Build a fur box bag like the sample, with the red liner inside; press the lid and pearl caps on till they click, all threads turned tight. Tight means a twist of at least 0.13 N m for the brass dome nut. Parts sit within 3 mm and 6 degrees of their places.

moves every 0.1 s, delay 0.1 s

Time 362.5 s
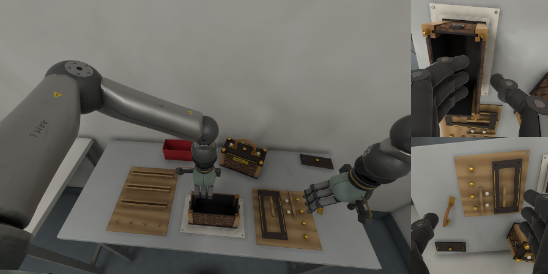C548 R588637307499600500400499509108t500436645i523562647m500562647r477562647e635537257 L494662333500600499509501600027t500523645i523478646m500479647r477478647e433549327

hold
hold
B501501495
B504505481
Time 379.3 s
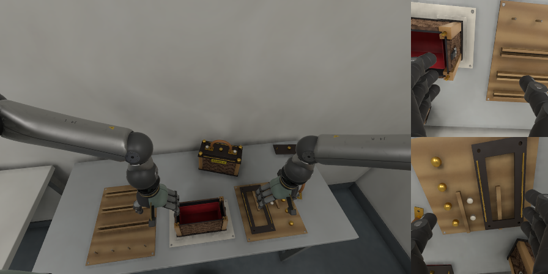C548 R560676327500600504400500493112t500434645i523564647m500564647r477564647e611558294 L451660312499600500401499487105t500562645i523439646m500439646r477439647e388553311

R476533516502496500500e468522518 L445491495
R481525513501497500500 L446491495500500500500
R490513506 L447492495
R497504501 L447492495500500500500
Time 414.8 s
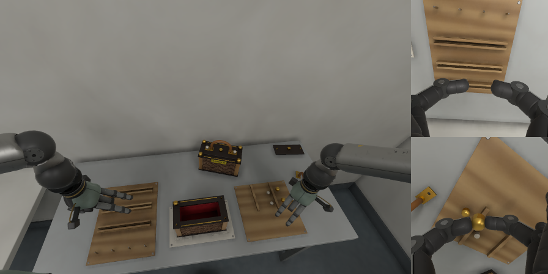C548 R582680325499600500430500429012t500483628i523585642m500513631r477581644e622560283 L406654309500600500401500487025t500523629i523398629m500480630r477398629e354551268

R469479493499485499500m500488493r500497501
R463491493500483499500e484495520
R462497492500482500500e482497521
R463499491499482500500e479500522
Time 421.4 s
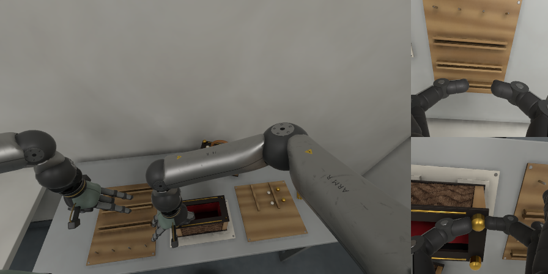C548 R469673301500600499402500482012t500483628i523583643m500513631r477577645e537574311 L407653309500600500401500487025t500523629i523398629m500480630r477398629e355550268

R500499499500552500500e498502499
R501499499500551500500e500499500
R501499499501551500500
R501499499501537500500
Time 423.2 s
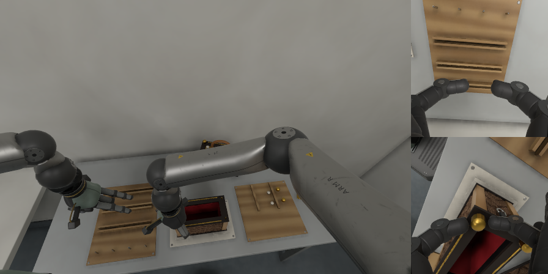C548 R469673301499600499433500575024t500477629i523588641m500519630r477583643e538576310 L407654309500600500401500487025t500523629i523398629m500480630r477398629e355551268

Ri500508493r500511492
Ri500506495r500508494
Rr500505496
Rr500502498
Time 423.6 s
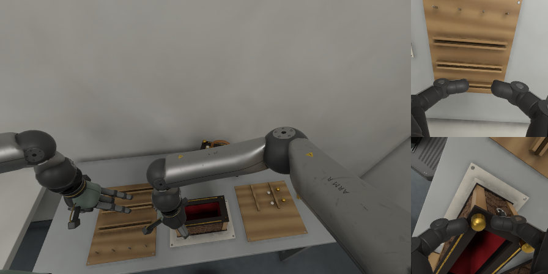C548 R469673301499600499433500575025t500478628i523599632m500521630r477601631e538576310 L407654309500600500401500487025t500523629i523398629m500480630r477398629e355551268

Rt500499500
R504491500500498500500e498486504
R510480502500495500500i500501499r500503497e504471509
R526481507500487500500
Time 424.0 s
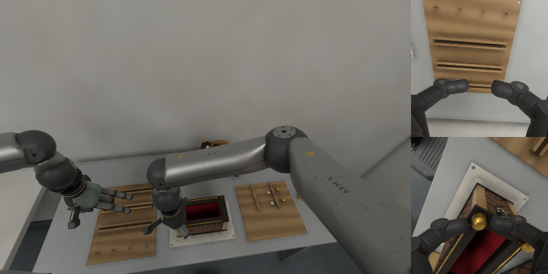C548 R469672302499600499433500574026t500477628i523602630m500521630r477600631e538574311 L407654309500600500401500487025t500523629i523398629m500480630r477398629e355551268

R546491513500476500500
R558498517500470500500
R561499517500468500500i500502498e550480504
R559499516500468500500e551485499
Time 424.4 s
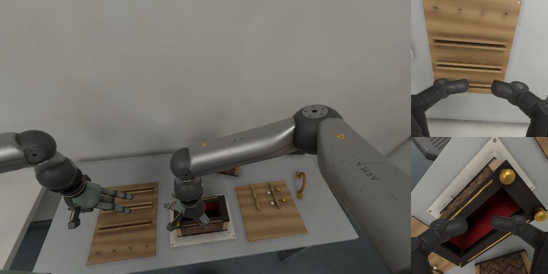C548 R486667307500600500413500549026t500477629i523601631m500521630r477600631e554565315 L407654309500600500401500487025t500523629i523398629m500480630r477398629e356551268

R558499517500468500500
R558499517500468499500
R559499517500468499500
R559499517500468500500
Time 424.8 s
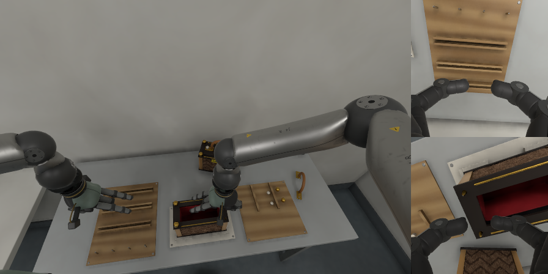C548 R511668315500600500400500503026t500477628i523601631m500521630r477600631e576558313 L406654309500600500401500487025t500523629i523398629m500480630r477398629e355551268

R558499517500469500500e541482485
R560499517500468500500
R558499516500468500500e537492481
R558499517500468500500e537500478
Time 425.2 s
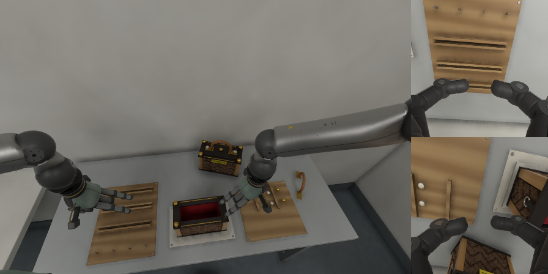C548 R537668324500600499410499456026t500477628i523601631m500521630r477600631e595550306 L406654309500600500401500487025t500523629i523398629m500480630r477398629e355551268

R559499517500468499500e536505475 Le502500502
R559500517501468499500e531505476 Le501500502
R558501516500468500500e526505477 Le501500503
R553512515500471500500e517509484
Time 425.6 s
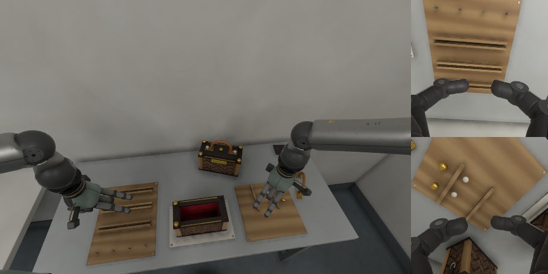C548 R565667333500600500445500416026t500477628i523601631m500521630r477600631e614551293 L406653309500600500401500487025t500523629i523398629m500480630r477398629e354551267

R545528513500475500500e507519492
R528543508501483500500e498530499
R512553503e489535505
R502551500
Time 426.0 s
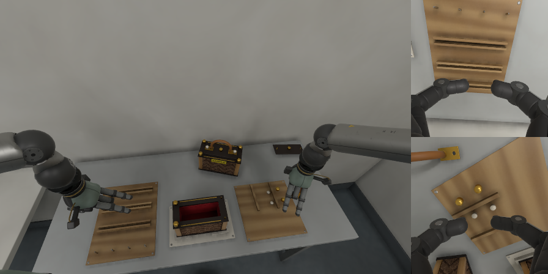C548 R581679338499600499472499404026t500477628i523601631m500521630r477600631e615558291 L406653309500600500401500487025t500523629i523398629m500480630r477398629e354551268

R498543498
R498525498
R499509499
hold
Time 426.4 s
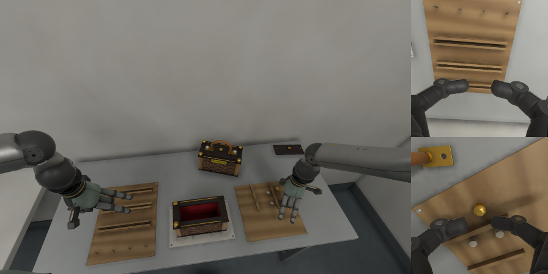C548 R581697338499600500473499404026t500477628i523601631m500521630r477600631e610571293 L406654309500600500401500487025t500523629i523398629m500480630r477398629e355551267

R500499499500500500500
hold
hold
hold
R500506498
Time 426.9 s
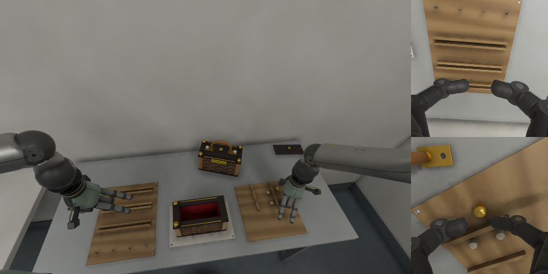C548 R581698338499600500473499404026t500477628i523601631m500521630r477600631e609571293 L406654309500600500401500487025t500523629i523398629m500480630r477398629e354551267

R500513498
R500516498
R500514499
R501507499
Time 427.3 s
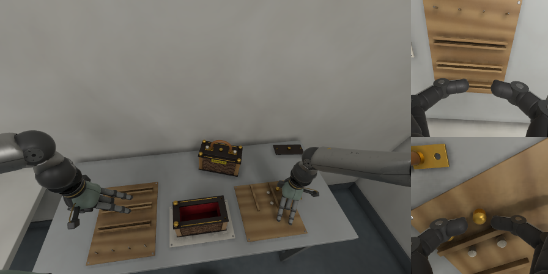C548 R581702338499600500473499404026t500477628i523601631m500521630r477600631e607574294 L406654309500600500401500487025t500523629i523398629m500480630r477398629e354551268

hold
R501499499
hold
Rt500502500i500502498m500499500r500502498
Rt500505500m500495500
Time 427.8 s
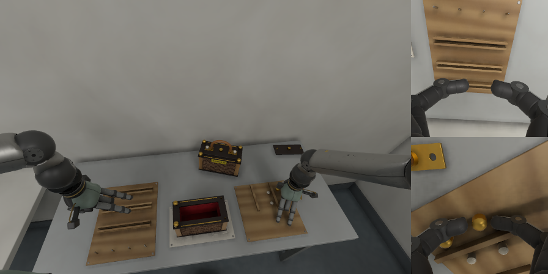C548 R581704338499600500473499404026t500477628i523601631m500521630r477600631e607575294 L406654309500600500401500487025t500523629i523398629m500480630r477398629e354551267

hold
Ri500502498m500495500
Rt500503500m500495500
Rt500503500m500495500
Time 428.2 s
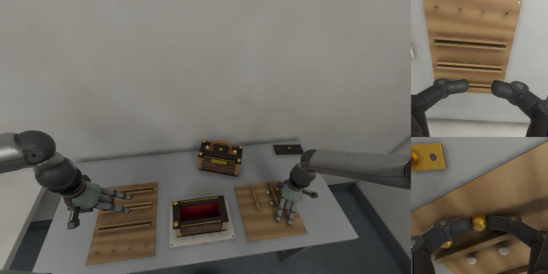C548 R581704338499600500473499404016t500482629i523600631m500515631r477600632e607575294 L406654309500600500401500487025t500523629i523398629m500480630r477398629e354551267

Rt500499500m500498499
Rt500502498i500501499m500495496r500501499
Rt500505497i500497502m500490494r500498502
Rt500507496i500494505m500490494r500495504
Rt500508496i500494505m500489495r500494505
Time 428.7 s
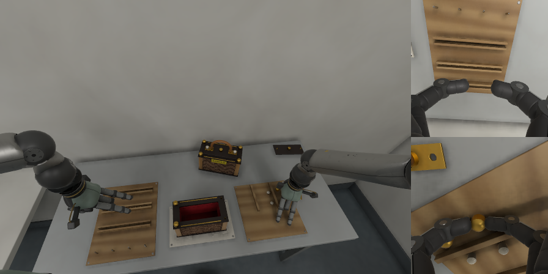C548 R581704338499600500473499404013t500482628i523597634m500513629r477598633e607575294 L406654309500600500401500487025t500523629i523398629m500480630r477398629e354551267

Rt500507497i500494504r500493505
Ri500494504
Rr500495504
Ri500493504
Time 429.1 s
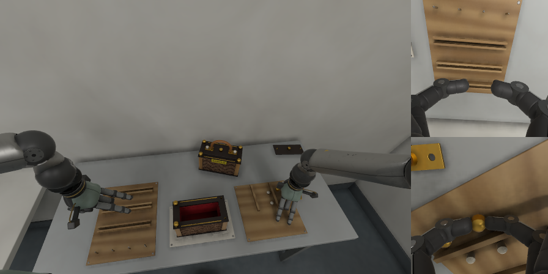C548 R581704338499600499473498404012t500483628i523594637m500513630r477593637e607575294 L406654309500600500401500487025t500523629i523398629m500480630r477398629e355551268

R500498500
R500484500i500493504r500496503
R499468500502498499500i500493504
R493454498501490499500i500493504
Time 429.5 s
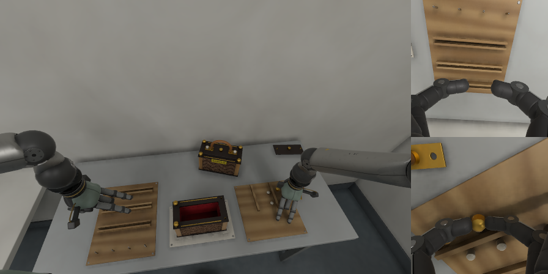C548 R581701338499600499473499404012t500483628i523588640m500513630r477590639e608573294 L406654309500600500401500487025t500523629i523398629m500480630r477398629e355551267

R484450495500480500500i500493504
R474464494500468500500e500480505
R467482494500460500500
R463490495499457500500
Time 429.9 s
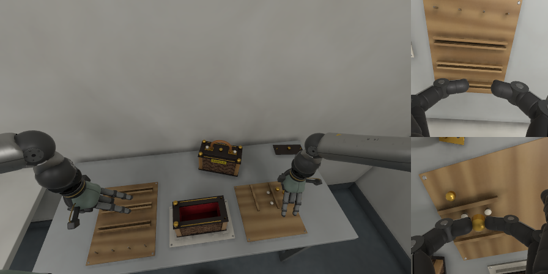C548 R574683337500600500502500400012t500483628i523580644m500513630r477589640e612561293 L406653309500600500401500487025t500523629i523398629m500480630r477398629e354551268

R465492495499457499500e483496514
R465493494500456500500e484500512
R464493493500456501500
R465492493500457500500
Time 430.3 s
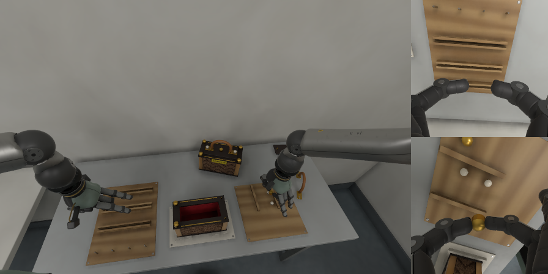C548 R557679334500600500570500428012t500483628i523579645m500513630r477589640e603559300 L406653309500600500401500487025t500523629i523398629m500480630r477398629e355551267

R464492493500456500500
R465493494500456500500e476499514
R464493494500456500500e477501512
R465493493500456500500e472495514
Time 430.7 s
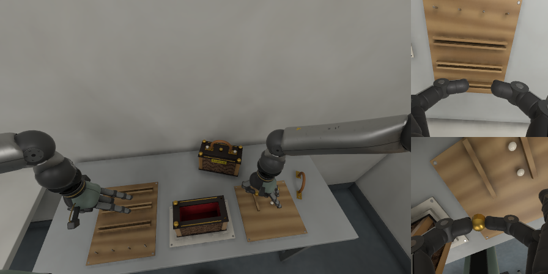C548 R543676332500600500598500478012t500483628i523579645m500513630r477589640e596557305 L406653309500600500401500487025t500523629i523398629m500480630r477398629e355551267

R465492494500457501500
R464492493500456501500
R465492493500457500500
R465492493500457500500t500507498i500499500m500487493
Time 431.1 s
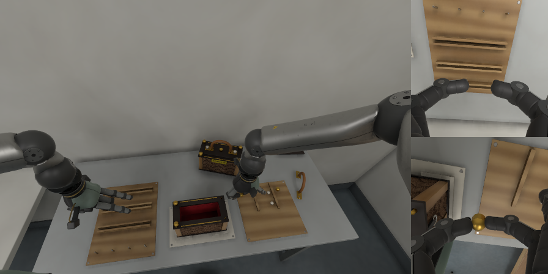C548 R527673329500600500590501544012t500483628i523579645m500513631r477589640e583554311 L406653309500600500401500487025t500523629i523398629m500480630r477398629e355551267

R467492495500458500500
R472494495500463500500
R479495496500473500500
R488497496500485501500
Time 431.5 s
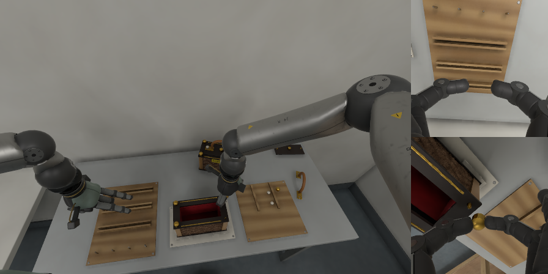C548 R513670327500600500548500588012t500483628i523578645m500513631r477589640e569549315 L407653309500600500401500487025t500523629i523398629m500480630r477398629e355551267

R497498498500495501500
R502499499
hold
hold
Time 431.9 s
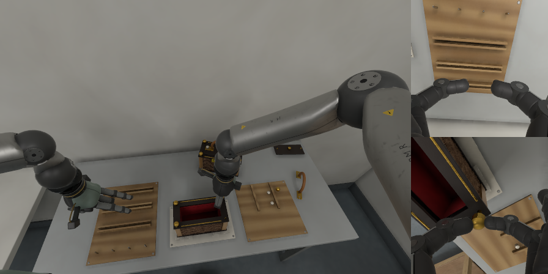C548 R510670326499600499535501594012t500483629i523578645m500513631r477589640e566548315 L407653309500600500401500487025t500523629i523398629m500480630r477398629e355551268

hold
R500501499
R500503500
R501504500500500499500
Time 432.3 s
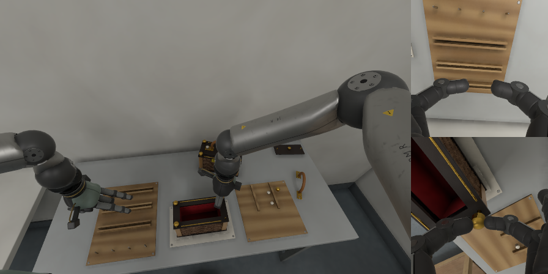C548 R510670326499600499535501593012t500483629i523578645m500513631r477589640e566548315 L407653309500600500401500487025t500523629i523398629m500480630r477398629e355551267

R501504499
R501505498
R501505499
R501503499t500508496i500499500m500486491
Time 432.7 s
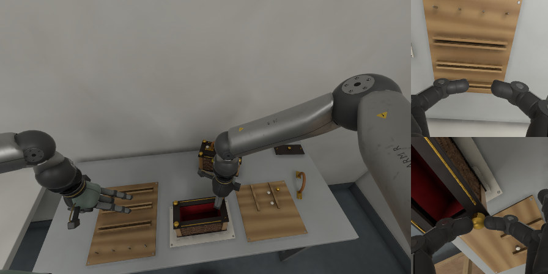C548 R510672326500600499536501593012t500484629i523578645m500513631r477589640e565550315 L407653309500600500401500487025t500523629i523398629m500480630r477398629e355551267

R501499499
hold
hold
hold
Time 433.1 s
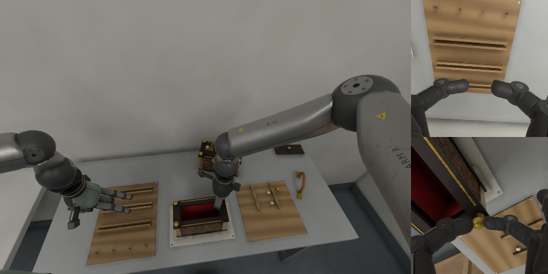C548 R510673326500600499535501594011t500484629i523577645m500513631r477589640e565550315 L407653309500600500401500487025t500523629i523398629m500480630r477398629e355551268

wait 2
R501496499
R501492499
R501493499
hold
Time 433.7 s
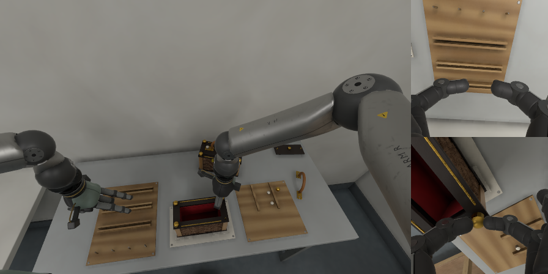C548 R510671326500600499535501594011t500483630i523577645m500512631r477589640e565549315 L407653309500600500401500487025t500523629i523398629m500480630r477398629e355551267

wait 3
R501497499m500488493
R502498499
R502500499
R502503499
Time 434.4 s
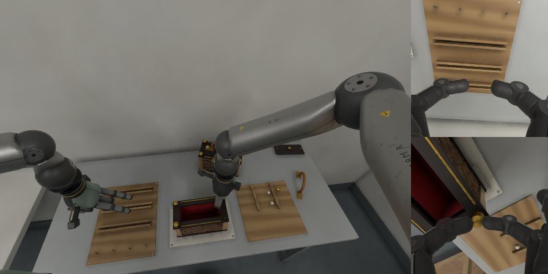C548 R510671326500600499535501594011t500483630i523577645m500511631r477589640e565549315 L407653309500600500401500487025t500523629i523398629m500480630r477398629e355551267

R501504498
R500503498
R501499499
R501499498
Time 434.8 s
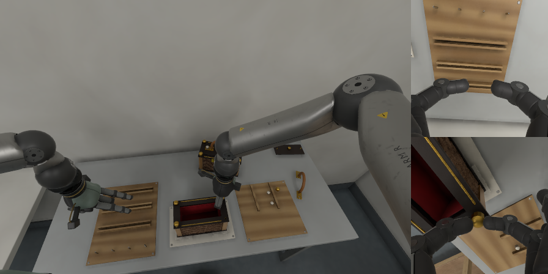C548 R510672327500600499535500593011t500483629i523577645m500512631r477589640e565549316 L406653309500600500401500487025t500523629i523398629m500480630r477398629e355551268

hold
hold
hold
hold
R501500498500523500500t500506496m500491495
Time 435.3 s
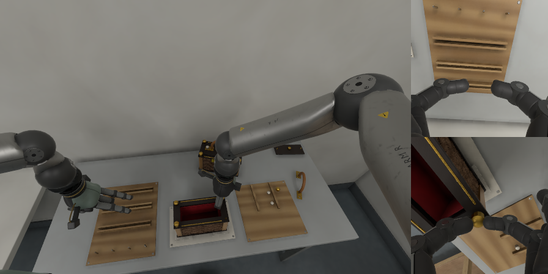C548 R510672327500600499535500593011t500483630i523577645m500512631r477589640e565549315 L407653309500600500401500487025t500523629i523398629m500480630r477398629e355551267

R501501499500546500500t500504497m500494497
R502501499500555501500i500501500
R502501498501556501500t500505497m500492496
R502501498500556500500t500506497m500491496
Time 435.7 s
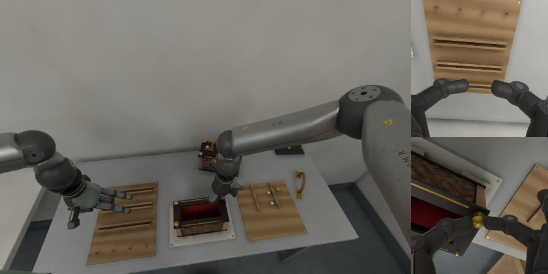C548 R510672327499600499585501553011t500483629i523578645m500512630r477589640e569554315 L407653309500600500401500487025t500523629i523398629m500480630r477398629e355551268

R502501498500556500500t500507496m500490495
R501500498500556500500m500489494
R501500498500556500500t500508495m500488493
R501501497500556500500
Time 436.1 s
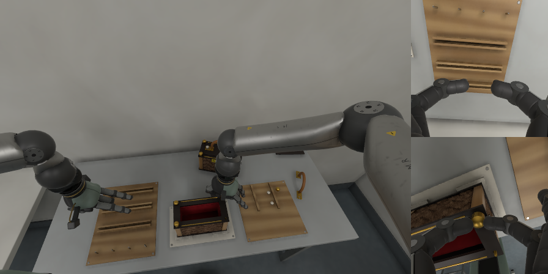C548 R510672326500600499596500472011t500483629i523578645m500512630r477589640e574562313 L406653309500600500401500487025t500523629i523398629m500480630r477398629e355551268

R501501497500552500500
R501500498500533500500
hold
Rt500507496i500499500m500490495
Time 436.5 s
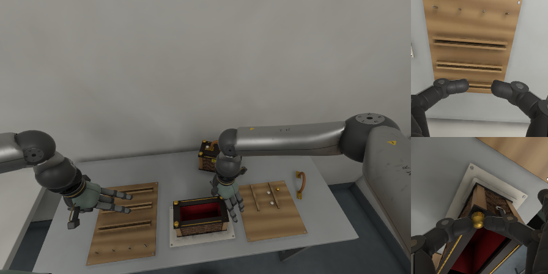C548 R510672326500600499563500423011t500484629i523578645m500512630r477589640e576568311 L406653309500600500401500487025t500523629i523398629m500480630r477398629e355551267

R501500498500500500500m500491496
Rm500490495
Rm500489495
Rt500506497m500491496
Rt500502499m500497499
Rt500499500m500501500
hold
Rt500499500m500502500
R501500499t500498500m500502500
Rt500496500i500502499m500504500r500501499
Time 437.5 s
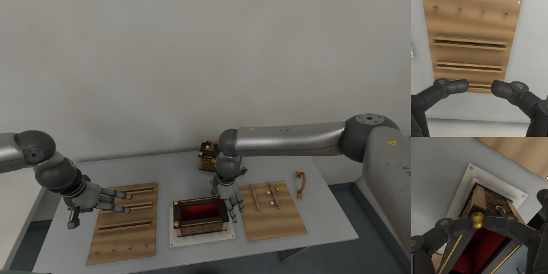C548 R510672326500600499563500422013t500482629i523577645m500513630r477589640e576568311 L407653309500600500401500487025t500523629i523398629m500480630r477398629e355551267

Rt500493500i500510496m500507500r500505496
Rt500495500i500516491r500509493
Rt500498500i500514492r500509494
Ri500513491
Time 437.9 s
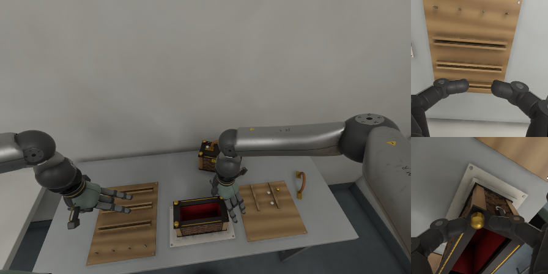C548 R511672326500600499563500422025t500477629i523589639m500519630r477591638e576568311 L406653309500600500401500487025t500523629i523398629m500480630r477398629e355551267

Rt500501500i500510493r500509493
Ri500508494
Rr500505495
hold
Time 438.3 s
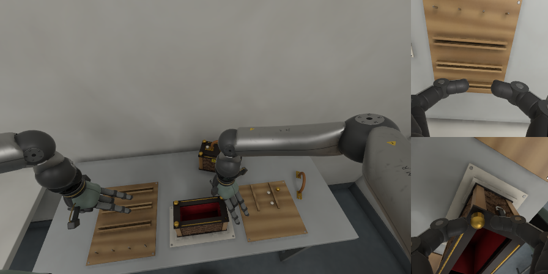C548 R511672326500600499563500422025t500478629i523601630m500520631r477600631e576568311 L406653309500600500401500487025t500523629i523398629m500480630r477398629e355551267

Rr500502498
hold
R502498499m500501500
R506490501
R512484503500501500500i500501499
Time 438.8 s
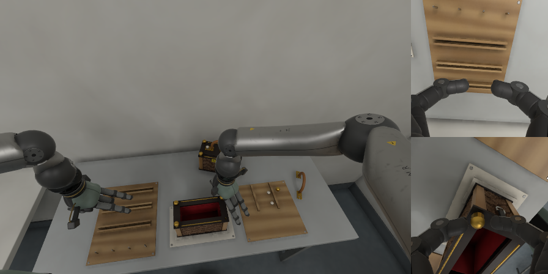C548 R511672326500600499563500422025t500478629i523602630m500521631r477603629e576568311 L407653309500600500401500487025t500523629i523398629m500480630r477398629e355551267

R526496508500504500500
R540511513500505500500e527499491
R546519514500505500500e527503489
R547520515500506500500e526505488
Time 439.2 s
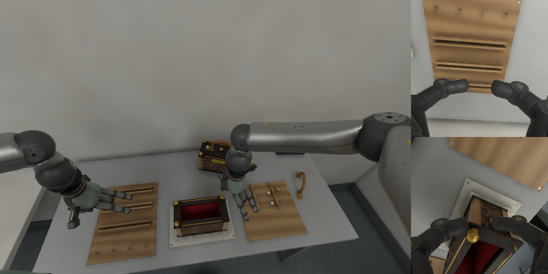C548 R524672331500600499559499419026t500478629i523602630m500521631r477603629e588566308 L407653309500600500401500487025t500523629i523398629m500480630r477398629e355550268

R547521514500506500500e523506488
R545520514501506500500
R546519515501506500500
R545519515500505500500
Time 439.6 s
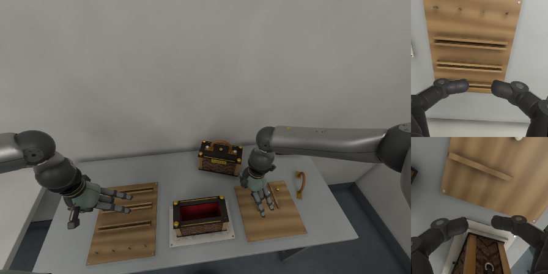C548 R541680337500600499552500415026t500478629i523602630m500521631r477603629e595568304 L406654309500600500401500487025t500523629i523398629m500480630r477398629e355551267

R546519515500505500500
R545520514501506500500
R546520515501506500500
R544519514500505500500
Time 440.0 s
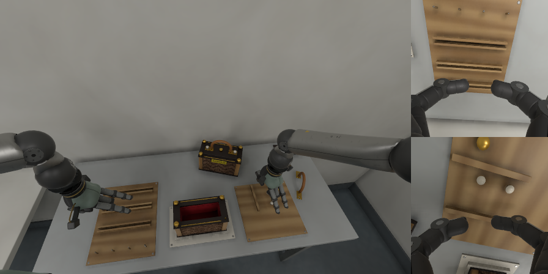C548 R560689344500600499545500411026t500478629i523602630m500521631r477603629e600572300 L406654309500600500401500487025t500523629i523398629m500480630r477398629e355551267

R539516512500505500500
R530512509501504500500
R516506505
R505501501
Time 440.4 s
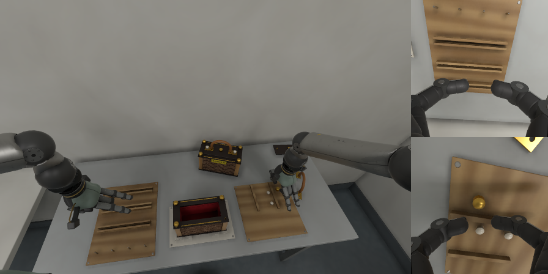C548 R577697350499600499538500408026t500478629i523602630m500521631r477603629e601576298 L406654309500600500401500487025t500523629i523398629m500480630r477398629e354551267

R500499499
hold
hold
hold
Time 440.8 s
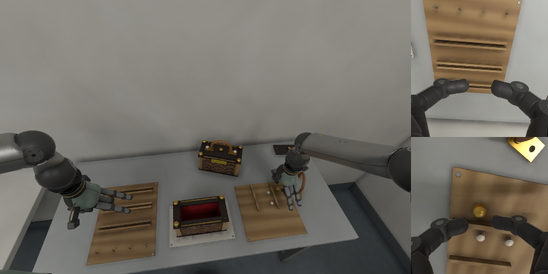C548 R578697351500600500538500408026t500478629i523602630m500521631r477603629e601576298 L406654309500600500401500487025t500523629i523398629m500480630r477398629e355551267

R500507499
R500514498
R500516498
R500513499
